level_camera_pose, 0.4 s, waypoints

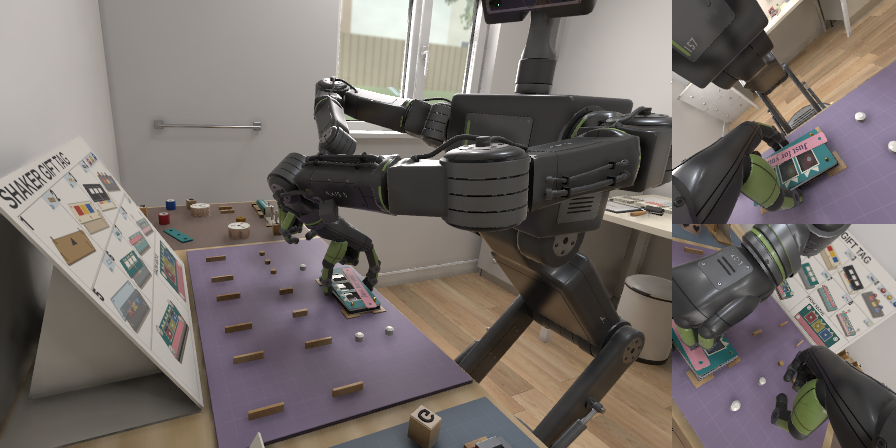R -58 290 763, 0 100 1, -73 1 -69, 9, tips 17 30 107, 18 64 108, 6 43 74, -10 40 66, -21 39 60. L 38 319 636, -1 100 0, -91 -1 -42, 64, tips 15 -8 125, 24 -86 126, 6 -87 126, -10 -41 63, -22 -40 57. Base. Camera 345, 1 31 95, 100 -5 0
R485572441500600501427501431009t500500500i500500500m500500500r500500500l500500500 L509580409499600500409499458064t500500500i500500500m500500500r500500500l500500500 B500500500

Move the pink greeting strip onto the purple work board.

R485573441500600501427501431009 L509578409499600500409499458065t500501500i499499500m500501499r500500503l500500503
